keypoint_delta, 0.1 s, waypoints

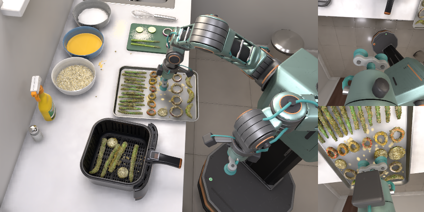R 71 1093 812, -19 98 -6, 7 7 99, 0. L 231 769 322, -1 100 2, 29 -2 96, 40. Camera 1138, 4 84 54, 100 -5 0

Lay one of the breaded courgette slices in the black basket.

R496528502509502494509503494 L500500499
